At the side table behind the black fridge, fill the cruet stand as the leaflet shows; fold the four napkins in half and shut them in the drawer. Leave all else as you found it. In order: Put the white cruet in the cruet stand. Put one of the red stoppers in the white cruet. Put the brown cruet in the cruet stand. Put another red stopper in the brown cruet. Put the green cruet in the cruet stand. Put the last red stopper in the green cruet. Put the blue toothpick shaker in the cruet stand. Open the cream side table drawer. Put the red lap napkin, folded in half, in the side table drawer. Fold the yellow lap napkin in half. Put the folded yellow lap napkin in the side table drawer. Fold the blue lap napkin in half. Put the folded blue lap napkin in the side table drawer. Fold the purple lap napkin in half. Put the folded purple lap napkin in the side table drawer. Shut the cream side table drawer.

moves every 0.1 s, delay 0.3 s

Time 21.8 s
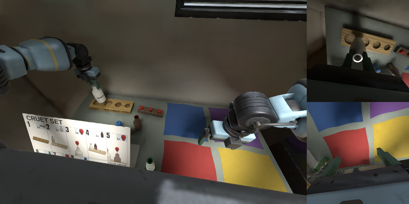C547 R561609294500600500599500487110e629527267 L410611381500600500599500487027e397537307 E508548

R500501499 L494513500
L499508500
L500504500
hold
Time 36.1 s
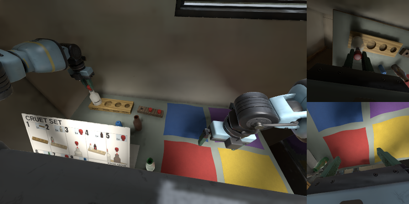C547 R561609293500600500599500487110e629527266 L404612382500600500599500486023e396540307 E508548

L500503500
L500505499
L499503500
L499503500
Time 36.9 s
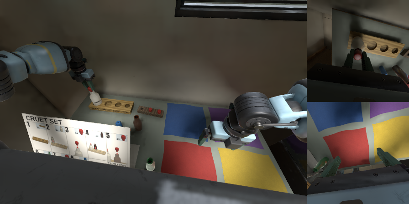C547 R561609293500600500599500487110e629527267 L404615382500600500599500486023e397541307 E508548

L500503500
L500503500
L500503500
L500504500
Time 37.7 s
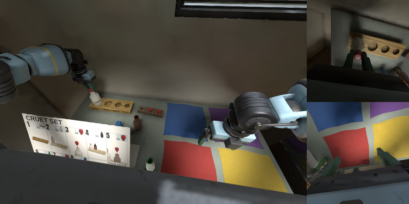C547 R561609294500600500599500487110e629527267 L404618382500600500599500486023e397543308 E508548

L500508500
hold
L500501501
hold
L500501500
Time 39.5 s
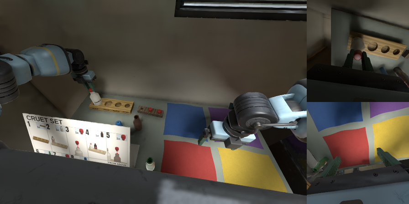C547 R561610294500600500599500487110e628527267 L404618383499600500599501486023e398543309 E508548

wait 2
L500509499
L500506499
L500504500
L501501500
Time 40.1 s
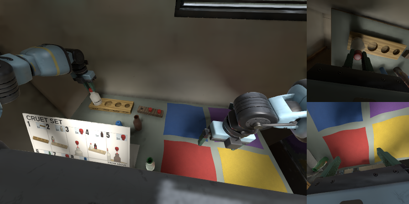C547 R561609294500600500599500487110e628527267 L404618382499600501599501487023e398543308 E508548

L501499499
L500498500
L499497500
hold
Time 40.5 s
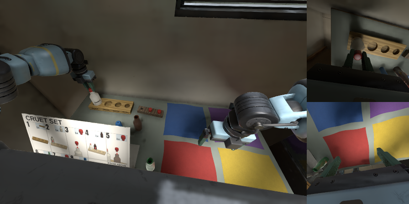C547 R561609293500600500599500487110e629527266 L404617382500600500599500486023e397543307 E508548

hold
hold
R500501500
hold
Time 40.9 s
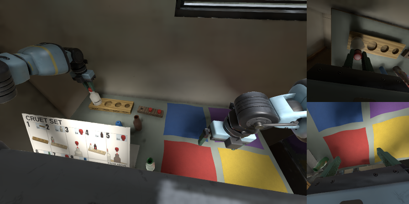C547 R561609293500600500599500487110e629527266 L404616382500600500599500486023e397542307 E508548

hold
L500503500
L500505500
hold
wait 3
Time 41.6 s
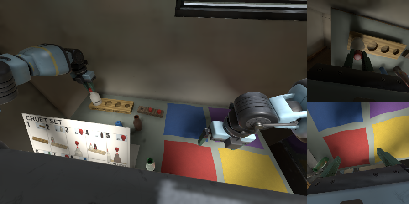C547 R561609293500600500599500487110e629527267 L404618382500600500599500486023e397543308 E508548

hold
L500502500
hold
hold
L500502500500500500510
L500502500500500500509
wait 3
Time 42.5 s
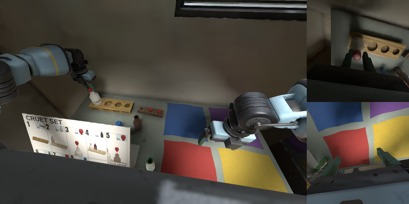C547 R561609293500600500599500487110e629527267 L404617382500600500599500486032e397543308 E508548

hold
L500500500
L500498500
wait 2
L500500499
hold
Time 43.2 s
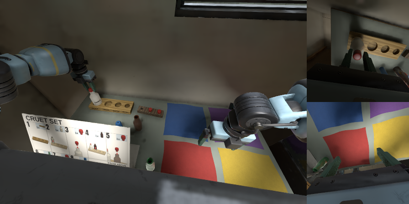C547 R561609293500600500599500487110e629527266 L404617382500600500599500486032e397543307 E508548

hold
hold
hold
hold
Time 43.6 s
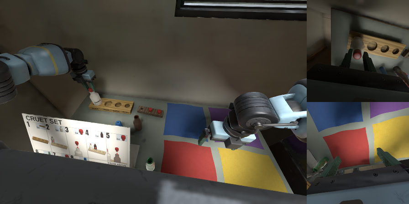C547 R561609293500600500599500487110e629527267 L404617382500600500599500486032e397542307 E508548

L500500500
hold
hold
L500500501500500500468
hold
L500500500
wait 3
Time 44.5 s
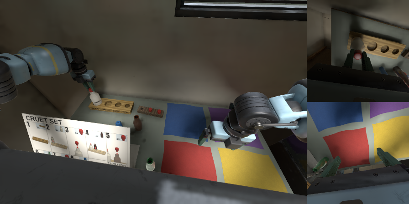C547 R561609293500600500599500487110e629527267 L404617382500600500599500486023e397543307 E508548

L500495500
L500491500
L500488500
L500489500
L500493500
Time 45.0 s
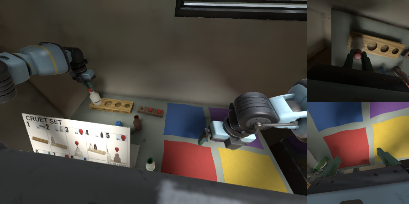C547 R561609293500600500599500487110e629527267 L404615382500600500599500486023e397542307 E508548

L500499500
L500505500
L500510500
L500510500
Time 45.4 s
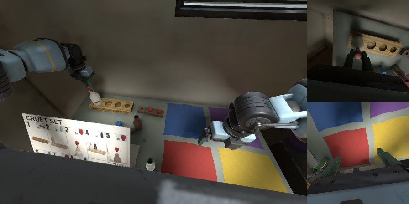C547 R561609293500600500599500487110e629527267 L404612382500600500599500487023e396540307 E508548

L500508500
hold
L500502500
hold
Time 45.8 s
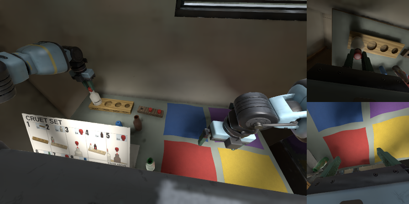C547 R561609293500600500599500487110e629527267 L404616382500600500599500486023e397542307 E508548

hold
L500501500
L500504500
L500507500
L500507500
L500510500
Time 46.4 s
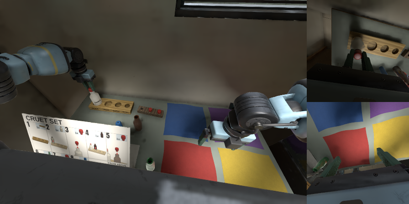C547 R561609293500600500599500487110e629527267 L404616382500600500599500486023e397543307 E508548

L500513500
L500516500
L500519500
L499521500
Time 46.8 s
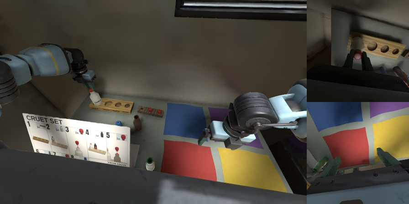C547 R561610294500600500599500487110e628527267 L404617383500600500599500487023e397544308 E508548

L499522499
L499523499
hold
L500522499
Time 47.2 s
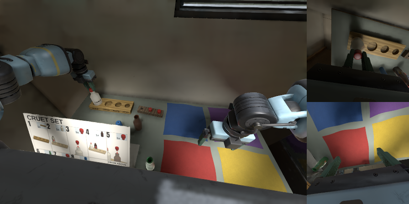C547 R561610294500600500599500487110e628527268 L404617383500600501599501487023e397544309 E508548

L500522499
hold
L499523499
hold
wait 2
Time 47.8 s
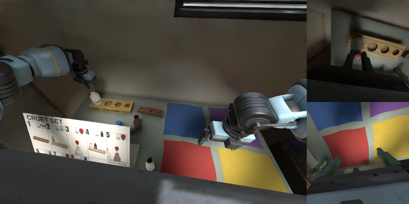C547 R561610294500600500599500487110e628527268 L403618383499600501599501487023e397544309 E508548

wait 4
L499518499
L499515499
L500511499
L500507499
L499504499
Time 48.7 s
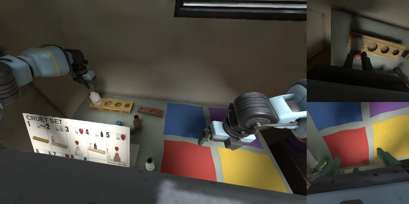C547 R561609294500600500599500487110e628527267 L404618383500600501599501487023e397544308 E508548

L500502499
L500500500
L500499500
L500499500
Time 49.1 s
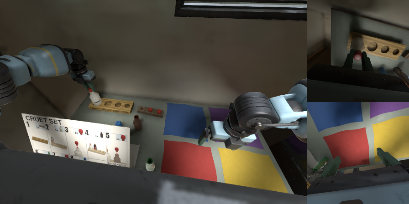C547 R561609293500600500599500487110e629527266 L404617382500600500599500486023e397544307 E508548

hold
hold
hold
hold
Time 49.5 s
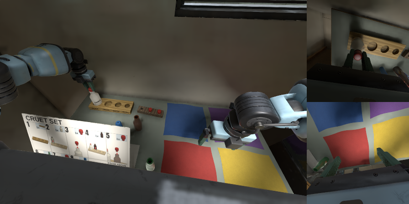C547 R561609293500600500599500487110e629527266 L404617382500600500599500486023e397543307 E508548

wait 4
L500503499
hold
hold
L500501500
hold
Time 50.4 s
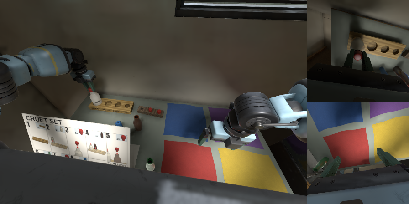C547 R561609293500600500599500487110e629527267 L404617382500600500599500486023e397544307 E508548

hold
L500499500
L500497500
hold
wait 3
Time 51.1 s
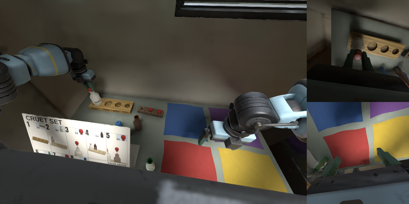C547 R561609293500600500599500487110e629527267 L404616382500600500599500486023e397543307 E508548

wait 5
L500500500
L500499500
hold
hold
hold
L500503500
L500504500
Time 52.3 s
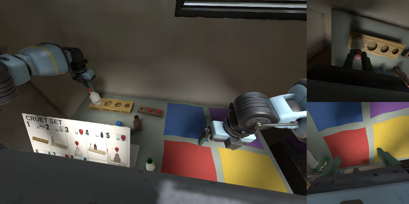C547 R561609293500600500599500487110e629527267 L404616382500600500599500486023e397543307 E508548

L500505500
L500504500
L500503500
hold
hold
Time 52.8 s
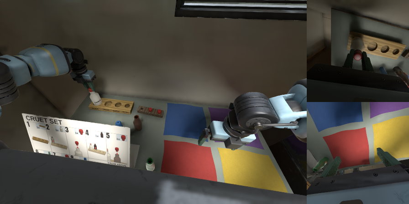C547 R561609293500600500599500487110e629527267 L404618382500600500599500486023e397544307 E508548

L500502500499500500523
hold
hold
hold
hold
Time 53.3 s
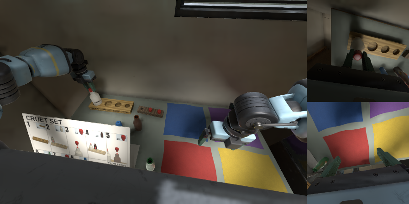C547 R561609293500600500599500487110e629527267 L404618382499600499599501486040e398545308 E508548

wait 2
L500495500
L500488499
L500479499
L502473499501500500500
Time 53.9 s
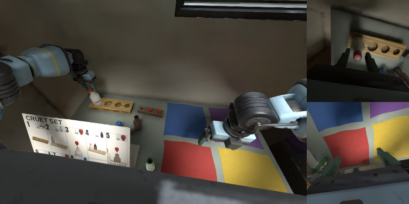C547 R561609293500600500599500487110e629527267 L404618382500600499599500486046e397544308 E508548

L510470495501499500500e493479494
L520471489500498499500
L530482484500496499500
L537495480499495500500
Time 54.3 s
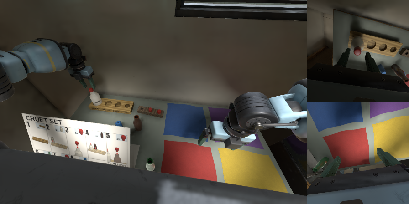C547 R561609293500600500599500487110e629527267 L405608381500600500599500487046e395538306 E508548

L541500479499495500500
L541500480500494500500e501491499
L540500479500494500500e504490501
L541500479499495500500e506492502
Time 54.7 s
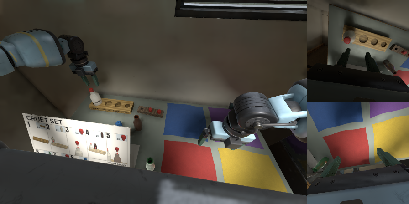C547 R561610294500600500599500487110e629527267 L419602374500600500600500493046e392533303 E508548

L541500479499495500500e508494504
L541500479500494500500e510494505
L540499479500494499500e512494506
L540500479499495499500e515494507
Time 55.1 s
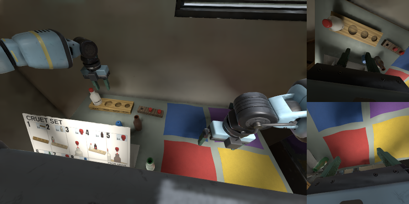C547 R561609293500600500599500487110e629527267 L437602366500600500600500501046e395529304 E508548

L540501479499495500500
L540501479500494500500
L538504476500493500500
L535507473500493500500
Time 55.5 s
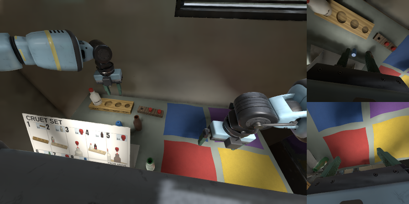C547 R561609294500600500599500487110e629527267 L455602357500600500600500510046e401526307 E508548

L532511470500492500500e516497506
L527515470499490499500e516498506
L518520478499492499500
L510523486500496500503
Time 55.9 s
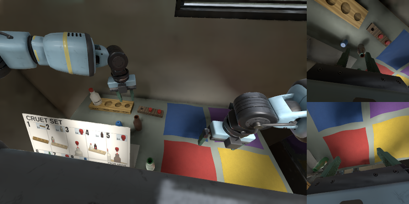C547 R561610294500600500599500487110e629527267 L471604346500600501598500520046e408525310 E508548

L505520494
L502514499
L500508500
hold
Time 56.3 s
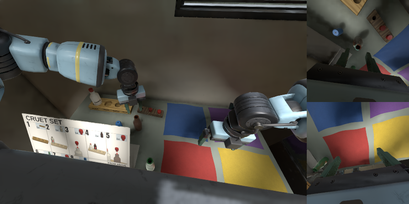C547 R561609293500600500599500487110e629527267 L478613337500600501596500529049e413528312 E508548

hold
hold
hold
hold
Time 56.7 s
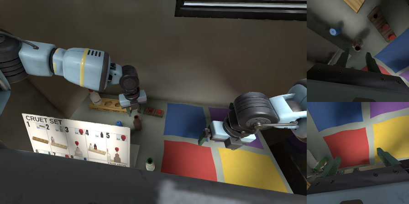C547 R561609293500600500599500487110e629527267 L479616337500600500596500529049e413529313 E508548

L499499501
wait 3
L500503500500500500497
L500508500
L500514501
L500518501499499500497
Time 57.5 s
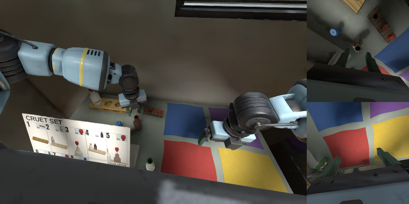C547 R561609293500600500599500487110e629527267 L478616337500600501596500529049e413529313 E508548

L499520501
L499519502e504508502
L500515501
L500510500
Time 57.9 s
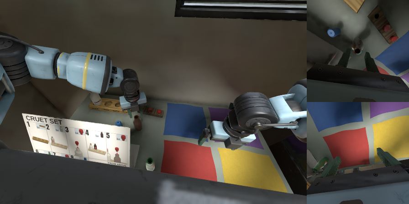C547 R561609293500600500599500487110e629527267 L478622338500600500595500530043e414534314 E508548

hold
L500501501
hold
hold
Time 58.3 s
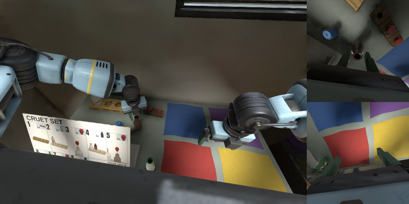C547 R561610294500600500599500487110e629527267 L478628338500600500595500530043e415536315 E508548

L500500500500500500495
hold
L500500500500500500495
hold
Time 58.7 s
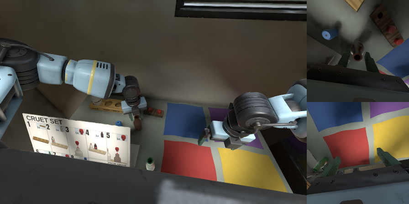C547 R561610294500600500599500487110e629527267 L478628338500600500595500530038e415536315 E508548

L500500500500500500495
hold
L500500500500500500495
hold
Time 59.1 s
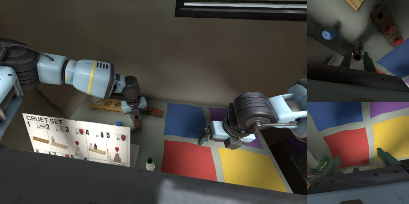C547 R561610294500600500599500487110e629527267 L478628338500600500595500530028e415536315 E508548

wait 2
L500494500500500500495
L499488501
L499479502
L499472503
